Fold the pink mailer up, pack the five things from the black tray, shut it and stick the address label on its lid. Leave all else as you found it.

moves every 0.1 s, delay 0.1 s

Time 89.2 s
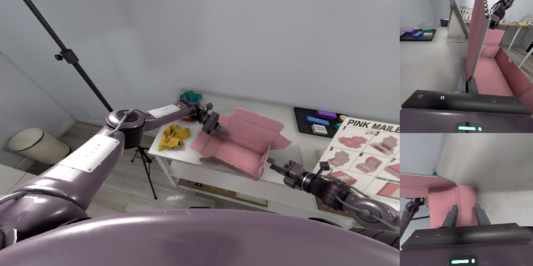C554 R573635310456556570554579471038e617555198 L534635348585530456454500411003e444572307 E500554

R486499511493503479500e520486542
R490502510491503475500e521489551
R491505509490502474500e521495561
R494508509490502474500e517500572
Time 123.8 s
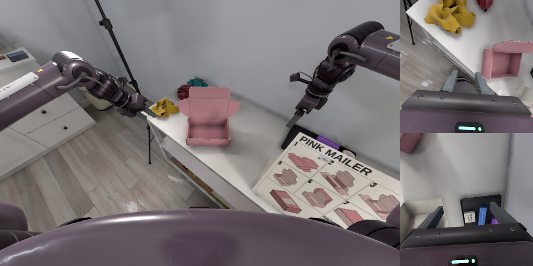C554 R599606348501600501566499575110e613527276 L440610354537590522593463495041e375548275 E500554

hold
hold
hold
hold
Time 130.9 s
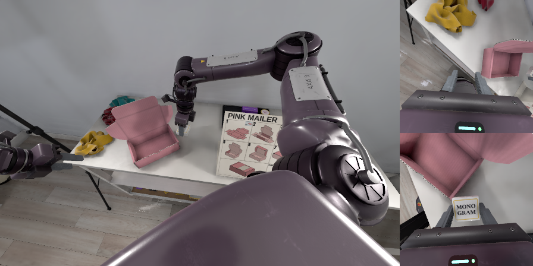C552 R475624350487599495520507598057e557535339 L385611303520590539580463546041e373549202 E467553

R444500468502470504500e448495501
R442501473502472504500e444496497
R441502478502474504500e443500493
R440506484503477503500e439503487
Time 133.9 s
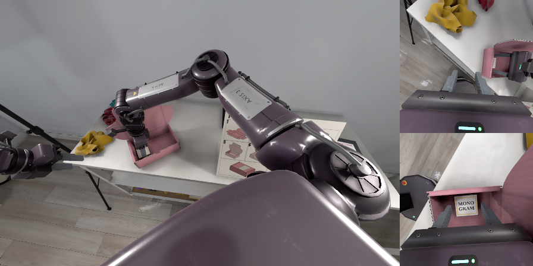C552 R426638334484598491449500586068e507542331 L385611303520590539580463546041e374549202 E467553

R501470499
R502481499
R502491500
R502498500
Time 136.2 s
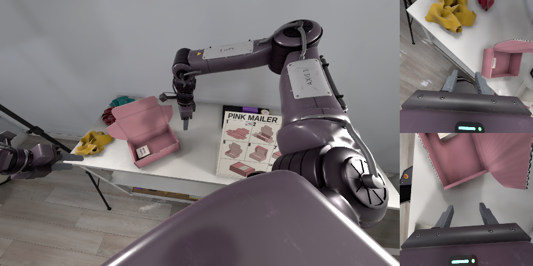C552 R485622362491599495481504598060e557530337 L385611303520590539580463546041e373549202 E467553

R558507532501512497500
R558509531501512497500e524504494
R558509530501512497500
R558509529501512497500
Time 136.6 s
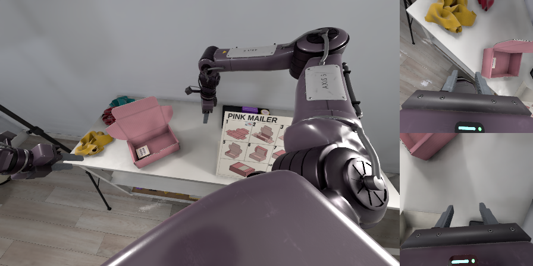C552 R507625374494600497498503600060e567532335 L385611303520590539580463546041e373549202 E467553

R559510528501511497500
R560510527501510497500
R561509525501510497500
R561507522502510497500
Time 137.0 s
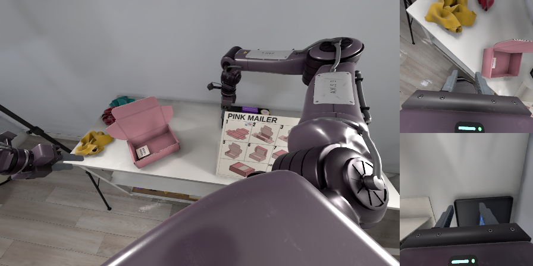C552 R533630387497600498515502599060e576535332 L385611303520590539580463546041e373549202 E467553

R560506519502509498500
R552504514501507499500
R540501510500504499500
R521499505500502499500
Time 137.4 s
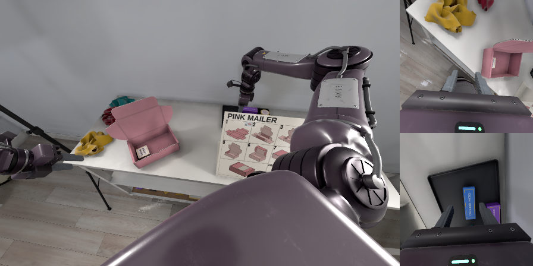C552 R557632395499600500526501596060e582539329 L384611303519590539580463546041e373549202 E467553

hold
hold
R499499498
hold
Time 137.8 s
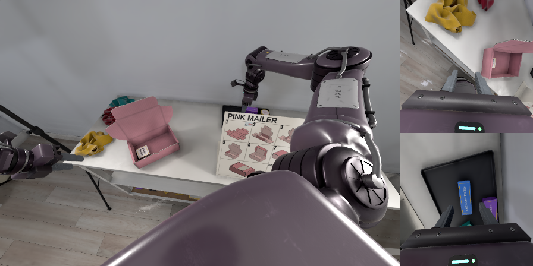C552 R560632396500600500527501596060e582539329 L384611303520590539580463546041e373549202 E467553

hold
R499498498
R498498498
hold
hold
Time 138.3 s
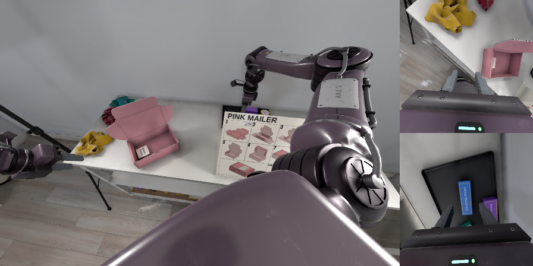C552 R560632396500600500527500596060e582539329 L384611303519590539580463546041e373549202 E467553

hold
R499517498e497510503
R499534497e493518506
R500536498e493520507
R499528499
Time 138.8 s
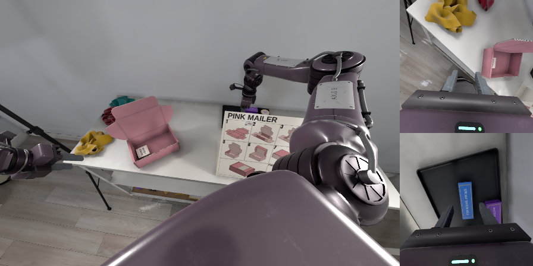C552 R560640396500600499527501596060e581543330 L384611303519590539580463546041e373549202 E467553

R500516498
R500503498501500500500
hold
hold
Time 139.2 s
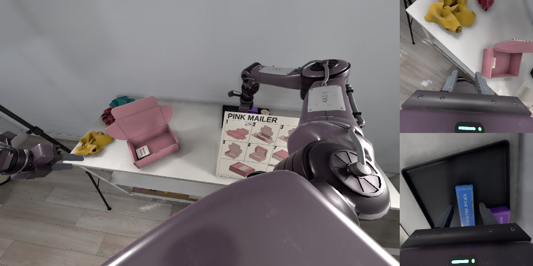C552 R560648395500600500527500596060e580547331 L384611303519590539580463546041e373549202 E467553

R499499499500500500461
hold
hold
hold
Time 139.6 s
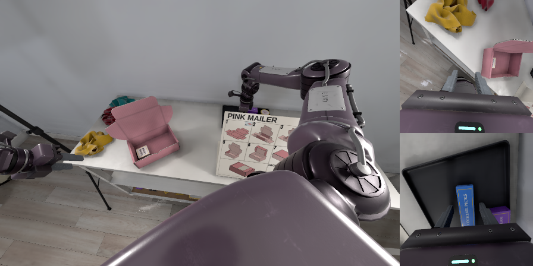C552 R559648396500600500527500596054e580547331 L384611303519590539580463546041e373549202 E467553

hold
hold
hold
hold
R499481498
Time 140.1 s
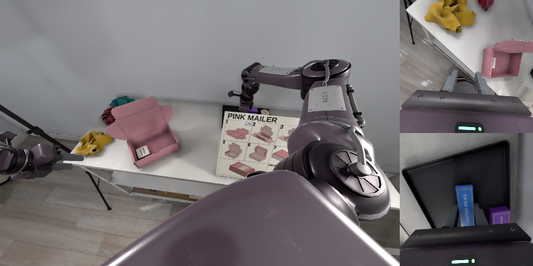C552 R559648396500600500527500596033e580547331 L384611303519590539580463546041e373549202 E467553

R494464496500499500500
R476462487500496500500
R459469477500493500500
R448476473500490500500
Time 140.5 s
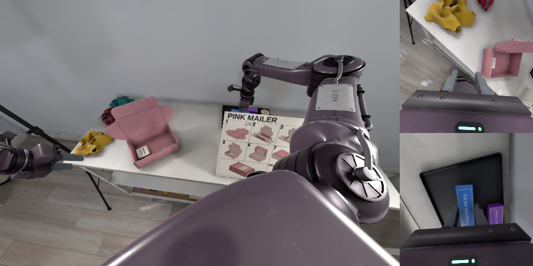C552 R555637393500600500525500597033e583543329 L384611303519590539580463546041e373549202 E467553

R446482472500489500500
R445486472500489500500
R444488471499488500500e480492511
R444490470499487500500e472485513
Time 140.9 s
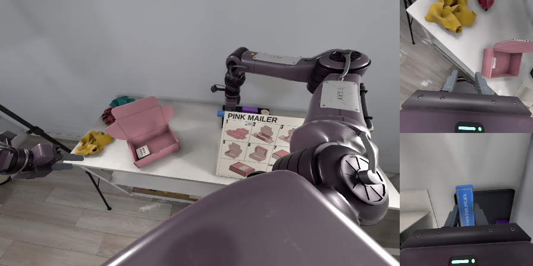C552 R532628382500600501509499600033e581540330 L384611303520590539580463546041e373549202 E467553

R444490470500487500500e468484513
R445491471500487500500e467488512
R445493471500486501500e462490512
R444495471500486501500e457486510
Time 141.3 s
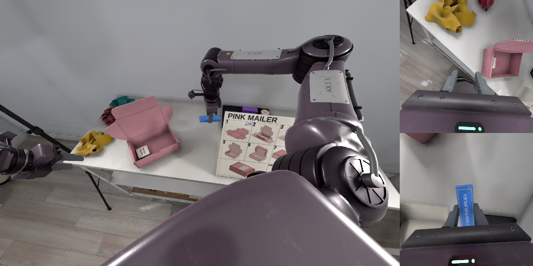C552 R507624369501600500489500599033e569534335 L385611303520590539580463546041e373549202 E467553

R444496471500486501500e453487508
R445496471500487500500e451492506
R445497471500488500500
R445500471499488500500
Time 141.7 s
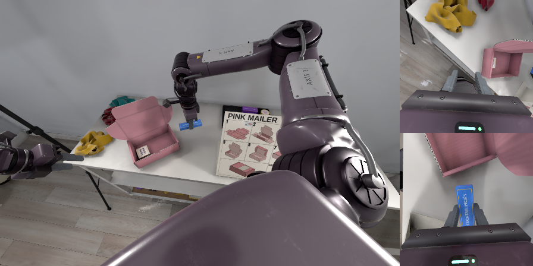C552 R479623355501600500466500594033e545529339 L385611303520590539580463546041e373549202 E467553

R445502471500489501500
R446507471500490501500
R451514474500492501500
R469528483500495501500
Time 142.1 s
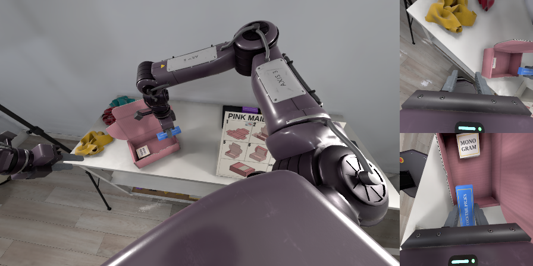C552 R455625343501600500452500588033e522532336 L385611303520590539580463546041e374549202 E467553

R488539493
R499540499500499501500
R503535501
R502526500
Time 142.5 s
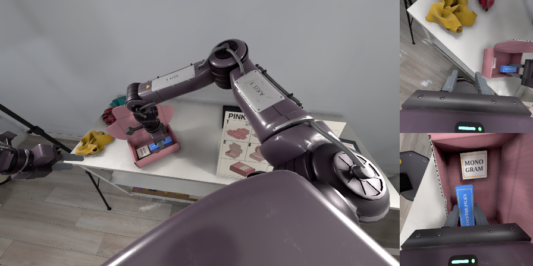C552 R449639340500600500449500586033e517539336 L385611303520590539580463546041e374549202 E467553

R502518499
R501508500
hold
R502499500
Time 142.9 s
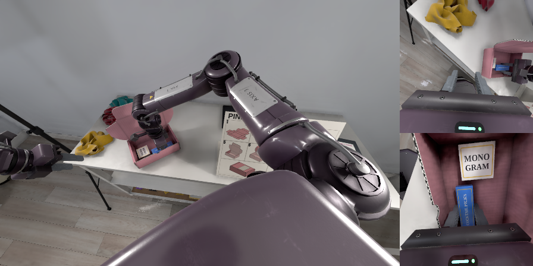C552 R449648340500600500449500586033e515544335 L385611303520590539580463546041e374549202 E467553

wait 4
R502499500
hold
R502499500
hold
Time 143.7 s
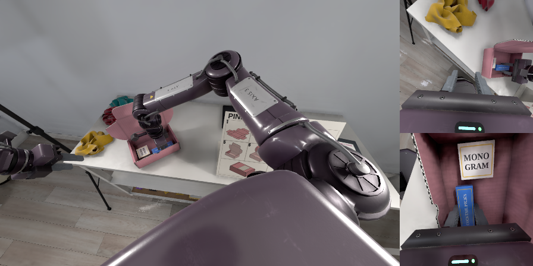C552 R449648340500600500449500586033e516544336 L385611303520590539580463546041e374549202 E467553

hold
R501499500500500500514
R501499500500500500510
hold
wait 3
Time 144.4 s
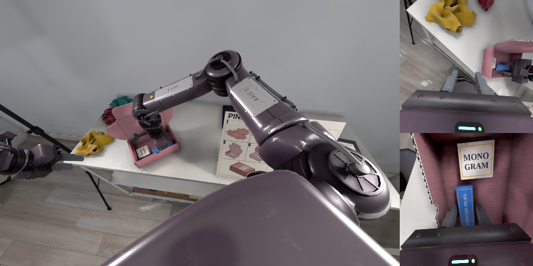C552 R449648340500600500449500586043e516544336 L385611303520590539580463546041e374549202 E467553

R502493499
R502482499
R501471500
R501463500
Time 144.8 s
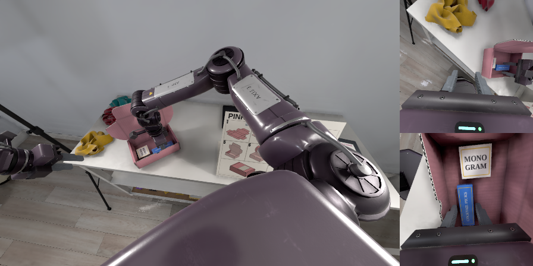C552 R449641340500600500449500586043e517540336 L385611303520590539580463546041e374549202 E467553

R502463499
R502470499
R502481500
R501491500
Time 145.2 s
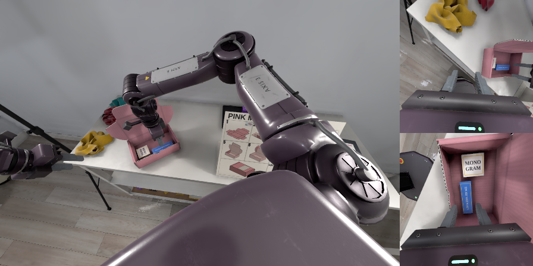C552 R449628340500600500449500586043e520533336 L385611303520590539580463546041e373549202 E467553

hold
hold
hold
R518491505500509501540
R535482512499518502540e537488507
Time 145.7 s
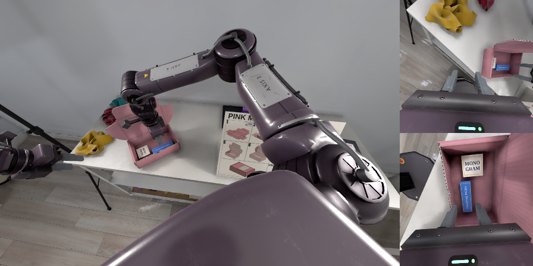C552 R449628340500600500449500586043e520533336 L385611303520590539580463546041e374549202 E467553

R548476519499526503540e551485506
R554474523499533504540e559491504
R554476527499538504540e560490498
R553479530500540504533e556492493
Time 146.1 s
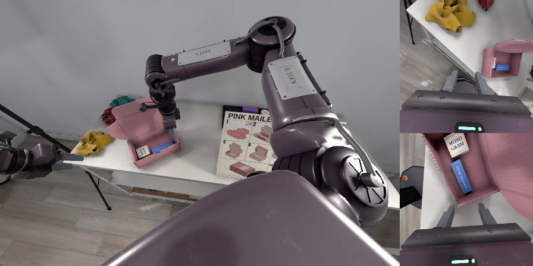C552 R468618348495600500484499599063e542528338 L385611303520590539580463546041e373549202 E467553

R550485533501541504500e550502492
R548491535501541504500e545507491
R547497535502542504500
R546502534503542504500
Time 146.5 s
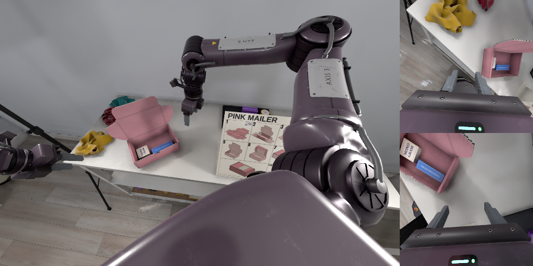C552 R490611362490599505546500589083e566528335 L385611303520590539580463546041e373549202 E467553

R547506531504541503500
R549510527504541502500
R550512523505542501500
R552514519505542501500
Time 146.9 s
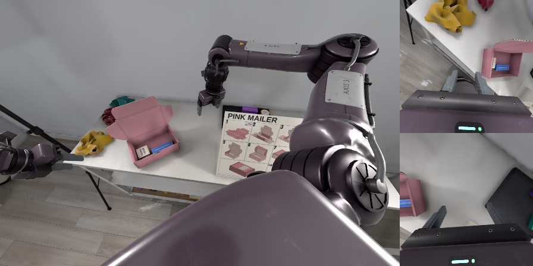C552 R513615378492598518593501536096e583536328 L384611303520590539580463546041e373549202 E467553

R553514514505541500500e518509489
R555514511505541499500
R558514508505542498500
R561515505505542498500
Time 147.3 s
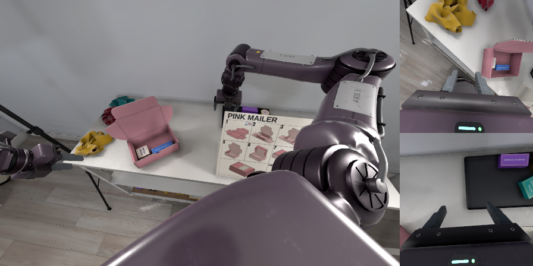C552 R534620384504597525598500482096e589539324 L384611303520590539580463546041e373549202 E467553

R563513503505541497500
R566513499503540497500
R567512497503537497500
R565511496502534496500
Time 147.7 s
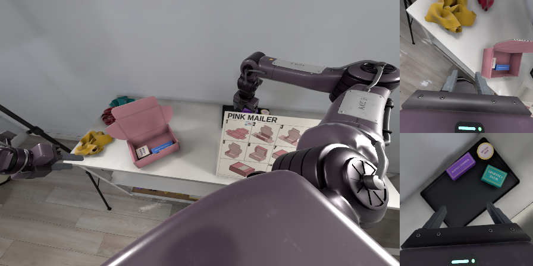C552 R562627385523595522568500427096e595544319 L384611303520590539580463546041e373549202 E467553

R555509495502527496500
R541507495501519497500
R522503497501510499500
hold
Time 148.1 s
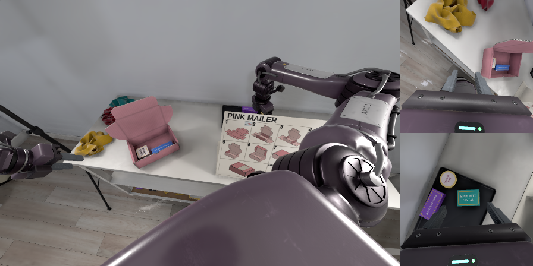C552 R587632384535593511530500405096e598546316 L384611303519590539580463546041e373549202 E467553

R500498499
R499498499
hold
hold
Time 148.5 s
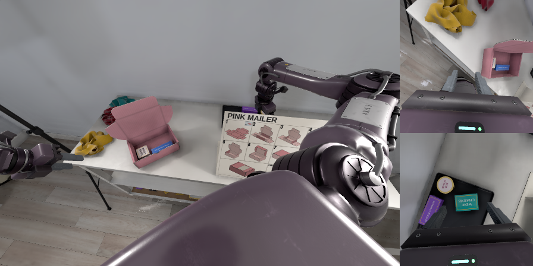C552 R588632384535593511530500405096e599546316 L384611303519590539580463546041e373549202 E467553

R498499499
hold
R498498498
hold
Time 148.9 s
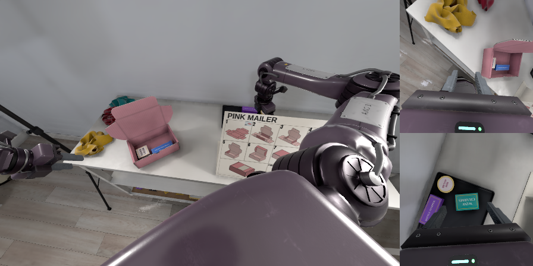C552 R587632384535593511530500405096e598546316 L384611303519590539580463546041e373549202 E467553

hold
hold
R505510501
R509520502
R509524501
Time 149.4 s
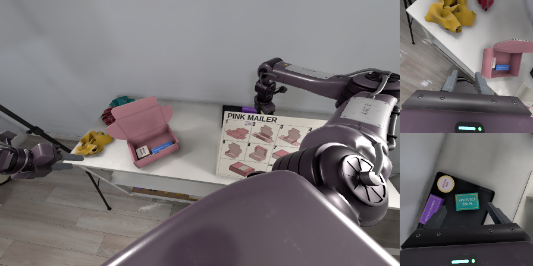C552 R589635385535593511530500405096e598547317 L384611303520590539580463546041e373549202 E467553

R507523501
R503520500500500500500
R500516499
R500509498
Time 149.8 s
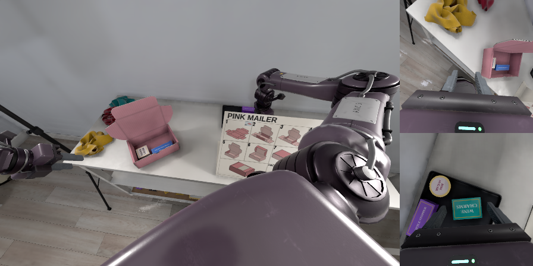C552 R591645385536593511530500405096e596548319 L384611303519590539580463546041e373549202 E467553

hold
hold
hold
R499499499500500500461
